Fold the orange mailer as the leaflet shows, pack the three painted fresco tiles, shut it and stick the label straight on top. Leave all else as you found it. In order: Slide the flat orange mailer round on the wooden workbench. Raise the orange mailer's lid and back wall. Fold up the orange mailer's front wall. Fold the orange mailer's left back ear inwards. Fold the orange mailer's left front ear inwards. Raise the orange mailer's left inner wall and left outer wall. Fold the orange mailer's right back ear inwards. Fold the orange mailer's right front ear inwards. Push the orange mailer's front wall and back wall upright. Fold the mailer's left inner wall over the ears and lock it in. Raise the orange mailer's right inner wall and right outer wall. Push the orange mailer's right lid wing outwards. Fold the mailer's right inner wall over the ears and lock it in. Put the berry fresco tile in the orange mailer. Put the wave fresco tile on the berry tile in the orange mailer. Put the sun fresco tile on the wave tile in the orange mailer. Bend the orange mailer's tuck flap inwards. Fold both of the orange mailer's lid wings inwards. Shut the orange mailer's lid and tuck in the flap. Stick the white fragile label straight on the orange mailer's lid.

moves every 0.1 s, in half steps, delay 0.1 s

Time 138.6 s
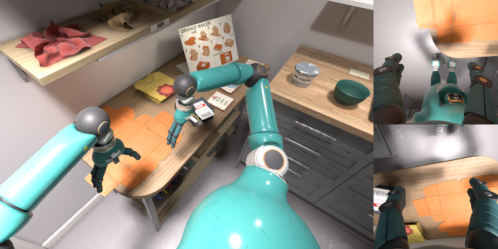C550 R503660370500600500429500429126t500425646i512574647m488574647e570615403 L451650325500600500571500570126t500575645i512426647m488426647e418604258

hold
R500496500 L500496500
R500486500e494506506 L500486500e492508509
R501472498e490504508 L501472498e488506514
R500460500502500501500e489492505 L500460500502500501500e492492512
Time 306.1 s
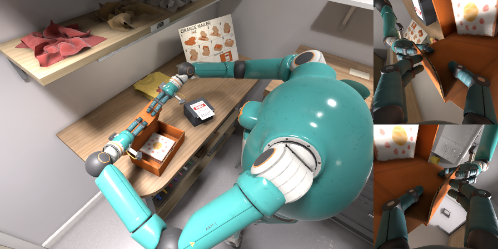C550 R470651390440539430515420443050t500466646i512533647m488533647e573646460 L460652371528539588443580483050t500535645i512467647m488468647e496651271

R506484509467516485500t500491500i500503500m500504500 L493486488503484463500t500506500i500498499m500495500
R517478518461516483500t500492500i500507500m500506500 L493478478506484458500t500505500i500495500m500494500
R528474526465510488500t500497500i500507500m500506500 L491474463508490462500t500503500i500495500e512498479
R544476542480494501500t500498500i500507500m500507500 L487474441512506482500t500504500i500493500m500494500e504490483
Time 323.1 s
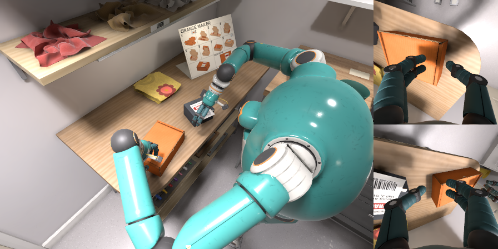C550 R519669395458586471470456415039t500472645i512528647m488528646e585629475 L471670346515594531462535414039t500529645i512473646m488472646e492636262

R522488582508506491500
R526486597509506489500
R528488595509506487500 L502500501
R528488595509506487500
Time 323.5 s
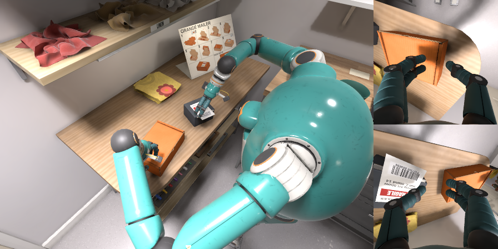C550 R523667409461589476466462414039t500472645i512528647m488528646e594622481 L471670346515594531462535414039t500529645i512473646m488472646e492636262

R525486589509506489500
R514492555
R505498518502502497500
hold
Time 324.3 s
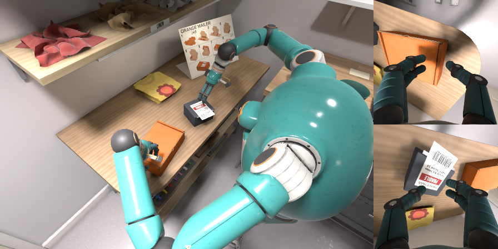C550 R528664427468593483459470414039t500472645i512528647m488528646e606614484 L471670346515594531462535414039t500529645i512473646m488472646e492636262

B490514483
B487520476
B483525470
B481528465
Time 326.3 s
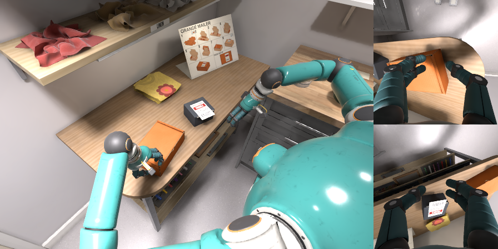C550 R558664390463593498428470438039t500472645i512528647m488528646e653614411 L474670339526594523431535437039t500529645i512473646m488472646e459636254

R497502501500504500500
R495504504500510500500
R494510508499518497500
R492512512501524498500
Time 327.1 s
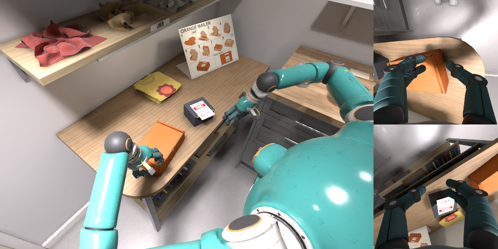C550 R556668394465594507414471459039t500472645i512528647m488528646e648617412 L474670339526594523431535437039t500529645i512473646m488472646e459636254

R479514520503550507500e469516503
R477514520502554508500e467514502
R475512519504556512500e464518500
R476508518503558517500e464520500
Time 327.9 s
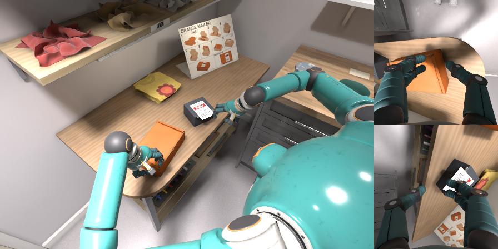C550 R546672402468587538416455531039t500472645i512528647m488528646e633625412 L474670339526594523431535437039t500529645i512473646m488472646e459635254

R478500507502544526500e471516497
R478494507504540527500e472512495
R481496504502534526500e477512494
R484494502502528523500e480510494
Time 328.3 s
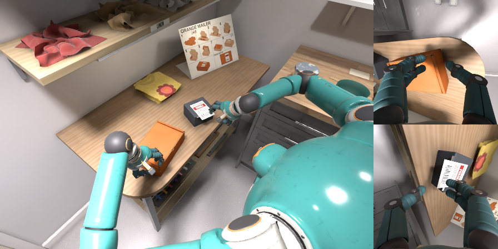C550 R541672405467580550441441555039t500472645i512528647m488528646e626628411 L474670339526594523431535437039t500529645i512473646m488472646e459636254

R490498501501522517500e483508496
R492498502499516512500e488506497
R494498501500510507500
hold
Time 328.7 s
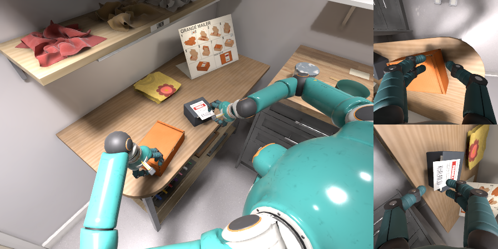C550 R538671405466575556460434563039t500472645i512528647m488528646e623630410 L474670339526594523431535437039t500529645i512473646m488472646e459636254

hold
hold
R489504498502502501500t500501500i500498500m500498500
R479512498502506501500t500503499i500497499
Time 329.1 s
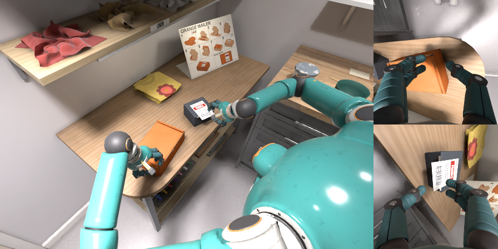C550 R537671405466575557462433564039t500472645i512528647m488528646e623631410 L474670339526594523431535437039t500529645i512473646m488472646e459636254

R479528505t500501500i500498500
R486540514t500505499i500496499m500496499
R488532521t500500501i500500501m500499500
R488512525i500501500
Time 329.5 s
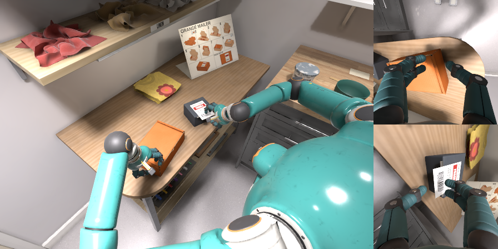C550 R533676406467574559464433565034t500474645i512525646m488525646e619634408 L474670339526594523431535437039t500529645i512473646m488472646e459636254

R487502527m500501501e495490504
R486502524t500499500
R493502514m500501500
R497500505500500500500
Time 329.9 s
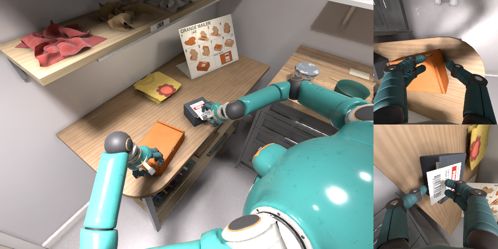C550 R531678412467574559464433564035t500473646i512526646m488526647e619634409 L474670339526594523431535437039t500529645i512473646m488472646e459636254

R500500500
Rt500504500i500496500m500496500
Rt500505500i500495500m500495500
Rt500505500m500495500
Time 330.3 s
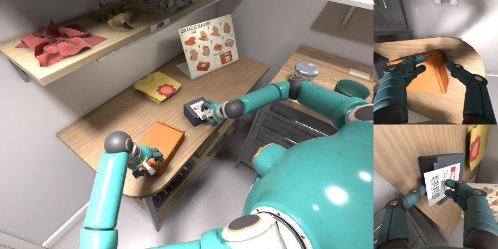C550 R530678413467574559464433564034t500474645i512525646m488525647e619633409 L474670339526594523431535437039t500529645i512473646m488472646e459636254

Rt500505500i500495500m500495500
Rt500505500i500495500m500495500
Rt500505500i500495500m500495500
Rt500505500i500495500m500495500
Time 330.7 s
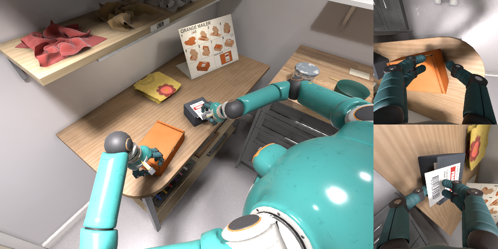C550 R530678413467574559464433564021t500480645i512519646m488519647e619633409 L474670339526594523431535437039t500529645i512473646m488472646e459636254

Rt500505500i500495500m500495500
Rt500505500i500495500m500495500
Rt500505500i500495500m500495500
Rt500505500i500495500m500495500
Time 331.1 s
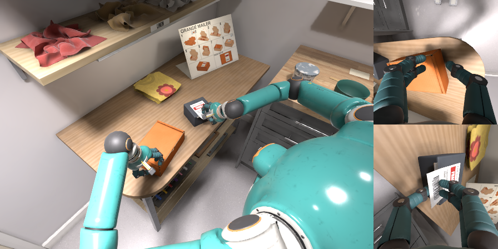C550 R530678413467574559464433564009t500487645i512513646m488513647e619633409 L474670339526594523431535437039t500529645i512473646m488472646e459636254

Rt500505500i500495500m500495500
Rt500503500i500499500m500499500
Rt500505498i500496498m500495498
Rt500509495i500491496m500491496
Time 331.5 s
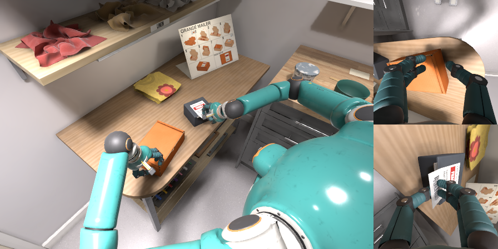C550 R530678412467574559464433564002t500491646i512510647m488510647e619633409 L474670339526594523431535437039t500529645i512473646m488472646e459636254

Rt500513493i500488494m500487494
hold
R501502498i500488495m500487494
R501502498
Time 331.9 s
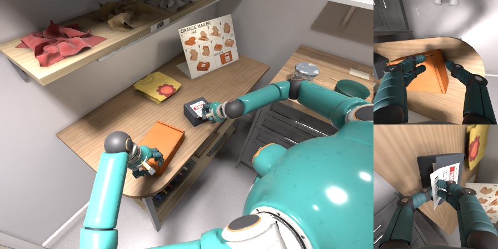C550 R530678413467574559464432564000t500494644i512509646m488509646e619633409 L474670339526594523431535437039t500529645i512473646m488472646e459636254

R501500498
hold
R502500497
R502498497t500510495
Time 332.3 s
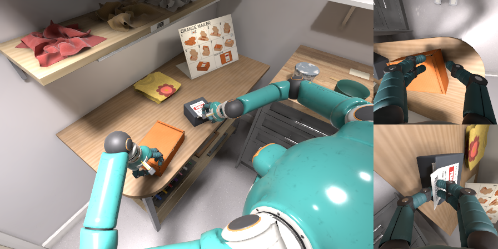C550 R530678413467574559464432564000t500494644i512509646m488509646e619633409 L474670339526594523431535437039t500529645i512473646m488472646e459636254

hold
R502498497
R502496497
hold
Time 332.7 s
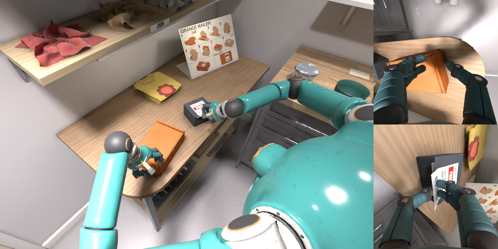C550 R530677413467574559464432564000t500494644i512508646m488508646e619633409 L474670339526594523431535437039t500529645i512473646m488472646e459636254

R502496497
hold
hold
hold
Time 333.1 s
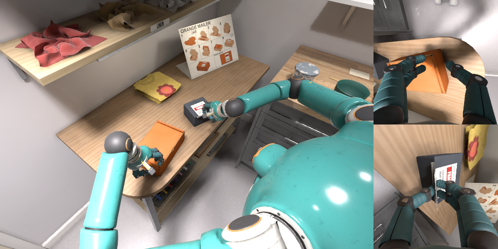C550 R530676413467574559464433564000t500495644i512508646m488508646e619633409 L474670339526594523431535437039t500529645i512473646m488472646e459636254

R498490499503500502500
R499478497508500506500
R499470497513500506500
R499466497513500506500 L499496504500498500500t500502500i500498500m500498500
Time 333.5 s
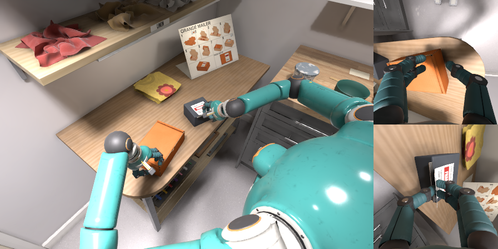C550 R530674413466572561465430562000t500495644i512507646m488507646e619632409 L474670339526594523431535437039t500529645i512473646m488472646e459636254

R501456498513500506500 L498478528499490497500
R502446501513500506500e498474506 L498456557499482497500t500503500i500496500m500497500
R500444500512500508500e496472507 L497446570499478497500i500497500
R493446500512500508500e489476505 L497446570499476494500t500503500i500496500m500497500
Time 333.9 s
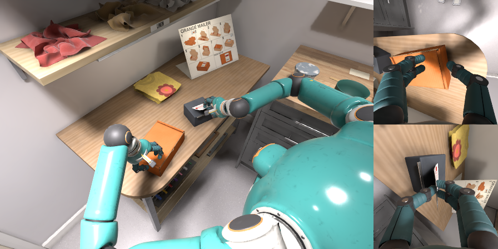C550 R530666412463565567468424556000t500495644i512507646m488507646e618629410 L474667343526594524435535433042t500530645i512471646m488471646e458635260

R455460492508498506500e457486495 L496448567499476494500i500498500
R414466485505496503500e422488484 L495444569501476496500t500503500i500497500m500496500
R394476482503494502500e410490476 L493446568501476496500m500497500
R393480476503490502500e415490472 L494450563499478497500
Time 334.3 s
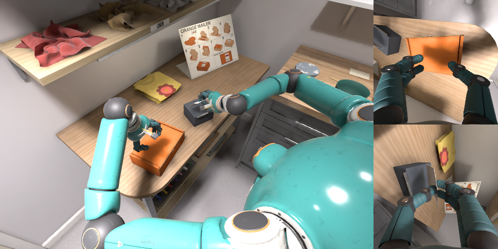C550 R521655411459557571471418550000t500495644i512507646m488507646e609625409 L473653361524593528450537421049t500534645i512467646m488468646e458630276

R397484467506486506500e426492470 L498468539499488497500
R403490454508480510500e436498469 L501488513501496498500
R410502440509472511500e451508472
R421510428513468513500e465516474
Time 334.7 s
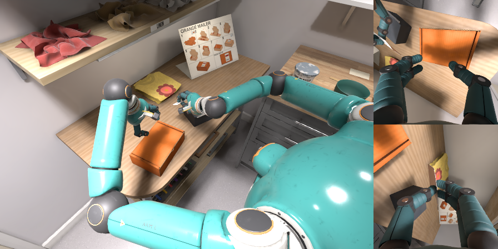C550 R498651403449553568470415543000t500495644i512507646m488507646e592623403 L472646370523593530459537416052t500535645i512466646m488466646e459626286

R444520422516462516500e483524482
R464532418518458517500e501530491
R480540415517458518500t500509496i500489495e512536496
R490538421515462517500
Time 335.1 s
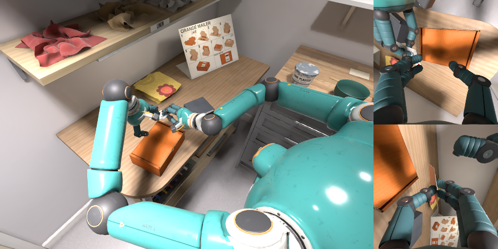C550 R484655386427539556470408525000t500495644i512507646m488507646e587628398 L472646370523592530459537417052t500535645i512466646m488466646e458626285

R496524452509476508500
R499508483503490502500
hold
hold
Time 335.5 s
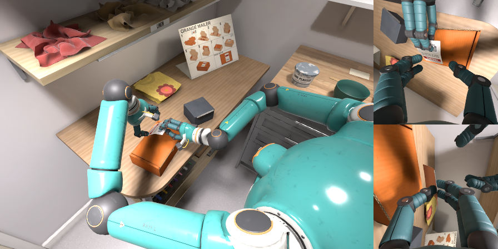C550 R483660374415529544474404513000t500495644i512507646m488507646e589633398 L472646370523592530459538417052t500535645i512466646m488466646e458626285

hold
hold
R501500503
hold
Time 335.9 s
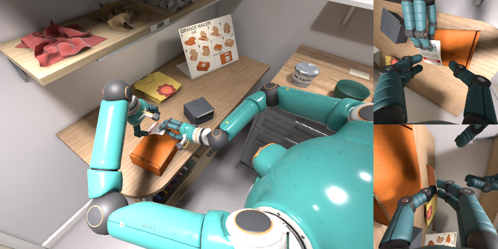C550 R483660375415529544474404513000t500495644i512507646m488507646e589633398 L472646370523592530459538417052t500535645i512466646m488466646e458626285

R499500502
hold
R500500500
hold
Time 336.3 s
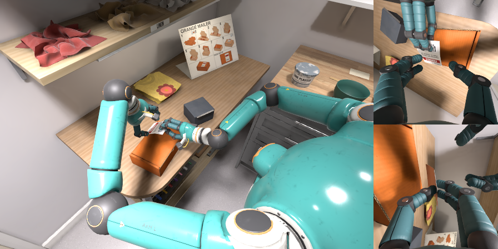C550 R483660375415529544474404513000t500495644i512507646m488507646e590633398 L472646370523592530459538417052t500535645i512466646m488466646e458626285

R503512499 L500514500
R504532498500502500500 L500538500
R503542499 L501554498
R500536500e503516492 L501556498
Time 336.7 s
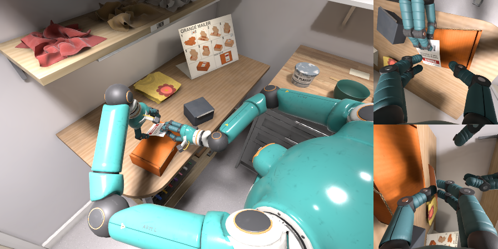C550 R483665375415529544474404513000t500495644i512507646m488507646e590635397 L472652370523592530459537417052t500535645i512466646m488466646e459628284

R500528500e500510493 L501544498500502500500
R499528502e500512493 L500522500
R499522502
L500500500
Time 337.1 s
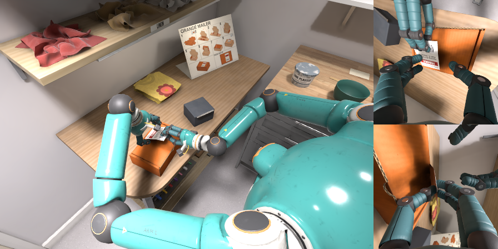C550 R483671375415529545474404513000t500495644i512507646m488507646e590639395 L473659369524592530459537417052t500535645i512466646m488466646e460632282

R500502500
hold
hold
R496500502 L499508516509498497500t500496500i500503500m500503500
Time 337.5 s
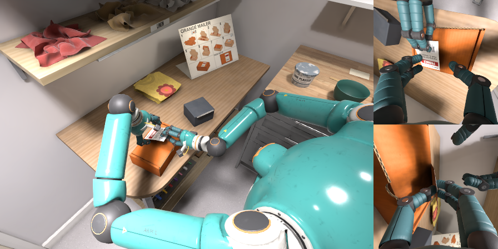C550 R483671375415529545474404513000t500495644i512507646m488507646e590639395 L473659369524592530459538417052t500535645i512466646m488466646e460632282

R492500504 L499518533517498492500t500485497i500511498m500511498
R493500503 L499522540520500492500t500497500i500502500m500502500
Rt500508497m500489495 L497522541521498490500t500484496i500513498m500513498
L499522540521498490500t500502501i500501501m500501501
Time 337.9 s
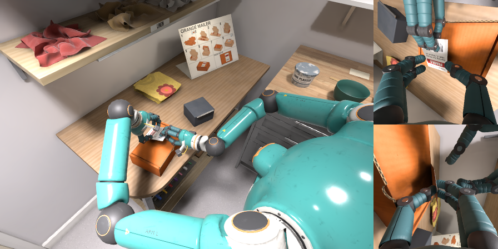C550 R482672376415529545474404513000t500495644i512507646m488507646e590639395 L473662375527588539461547421037t500526644i512472646m488472645e461636282

L500524539521498490500t500491498i500507499m500507499
L500524539523498491500t500504502i500499501m500499501
L497524537520498492500t500492498i500507499m500507499
L499524523512500496500t500505502i500498501m500498501
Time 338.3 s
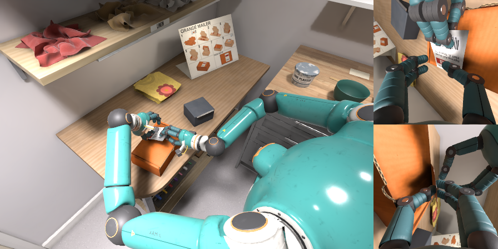C550 R482671376415529545474404513000t500494644i512507645m488507645e590639395 L473667384533578553467562429026t500521644i512477646m488477645e465643283

L502524508m500498501
L500524500
L499522497
L500522500
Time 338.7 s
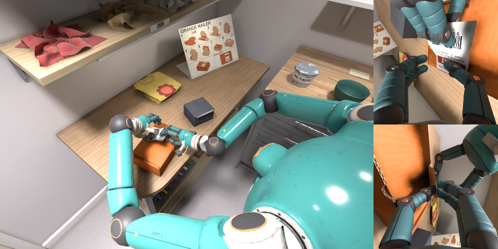C550 R482671376415529545474404513000t500494644i512507645m488507645e590639395 L473673388535574557468567433032t500525645i512476646m488476646e467647283

L500522500
L500516500
R500500500
Lt500506502
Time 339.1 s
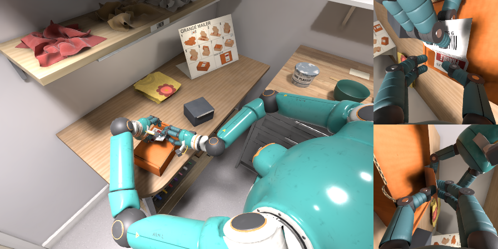C550 R482671376415529545474404513000t500494645i512506645m488506645e590639395 L472675388534574558468567433028t500521644i512476646m488476647e467648283

Lt500507502
Lt500509502
hold
Rt500507497i500492497m500493497 Lt500510503
